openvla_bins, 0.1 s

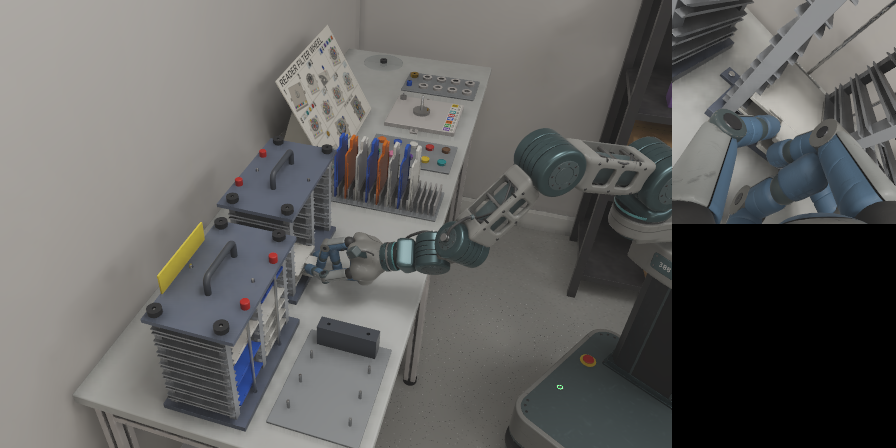R -43 83 1332, -89 10 44, 31 -58 76, 22, tips 0 -18 159, -8 0 142, 0 23 156, 23 0 99. Base. Camera 951, 1 -79 -62

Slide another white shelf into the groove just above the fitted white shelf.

127 128 128 128 128 128 12 128 128 128 128 128 128 128 128 128 128 128 128 128 128 128
